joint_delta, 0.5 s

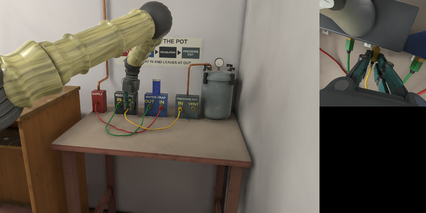R joints 112 24 48 79 -56 -57 26, 890 -107 71, 4 14 -99, 23 -97 -13, 19. Torso joints 642. Base. Camera -255 -746 487, 88 36 -31, 38 -93 2

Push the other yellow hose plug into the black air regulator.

R480485515454504483483481 B500500500
